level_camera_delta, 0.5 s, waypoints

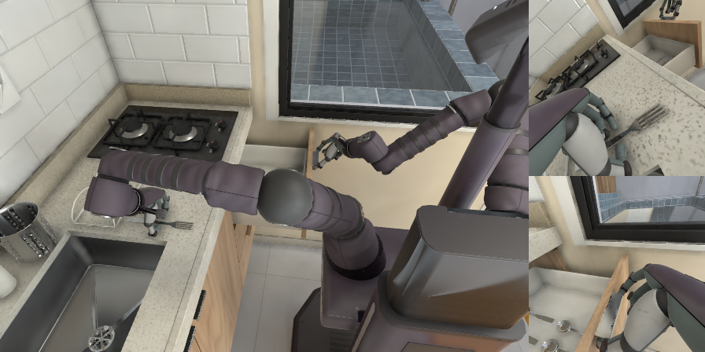R 169 795 909, -64 77 8, 14 1 99, 38, tips 15 4 139, 15 78 135, 7 38 65, -9 36 57, -23 36 52. L -294 704 552, 0 100 0, -15 0 -99, 9, tips 16 -23 121, 16 -61 122, 7 -35 80, -9 -32 70, -22 -32 62. Camera 983, -2 69 72, 100 2 0

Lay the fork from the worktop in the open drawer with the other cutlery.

R500499500500500500482t503526497i502478493m500500500r500500500l500500500 L500499500500500500494t500495500i500505500m500500500r500500500l500500500
